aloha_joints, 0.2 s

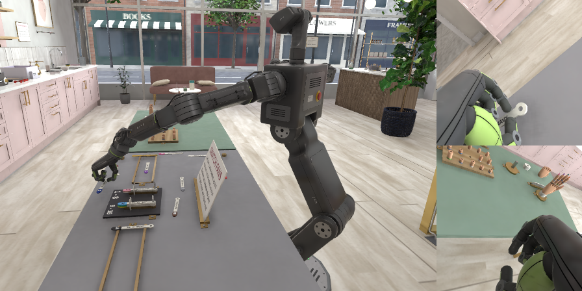R joints 88 88 -79 119 81 -63 22, 431 -368 268, 1 0 -100, 98 20 1, 8, tips 18 30 107, 18 63 108, 6 43 74, -10 41 66, -21 39 60. L joints 66 69 -95 60 64 -33 52, 503 631 31, 0 0 -100, -77 -64 0, 1, tips 18 -34 106, 18 -57 108, 6 -44 67, -10 -41 59, -22 -40 54. Torso joints 459. Base. Camera -509 1204 561, 58 -75 -32, -79 -62 2
[1.149, 1.208, -1.653, 1.046, 1.121, -0.576, 0.915, 0.01, 0.018, -0.034, 0.106, 0.018, -0.057, 0.108, 0.006, -0.044, 0.067, -0.010, -0.041, 0.059, -0.022, -0.040, 0.054, 1.529, 1.541, -1.371, 2.077, 1.415, -1.094, 0.380, 0.09, 0.018, 0.030, 0.107, 0.018, 0.063, 0.108, 0.006, 0.043, 0.074, -0.010, 0.041, 0.066, -0.021, 0.039, 0.060, 0.459, 0.000, 0.000, 0.000]

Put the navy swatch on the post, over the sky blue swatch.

[1.146, 1.292, -1.637, 1.133, 1.307, -0.494, 0.562, 0.00, 0.017, -0.037, 0.105, 0.019, -0.055, 0.107, 0.006, -0.044, 0.067, -0.010, -0.041, 0.060, -0.021, -0.040, 0.054, 1.529, 1.541, -1.371, 2.076, 1.415, -1.094, 0.380, 0.08, 0.018, 0.029, 0.107, 0.018, 0.063, 0.108, 0.006, 0.044, 0.074, -0.010, 0.041, 0.065, -0.021, 0.039, 0.059, 0.459, 0.000, 0.000, 0.000]
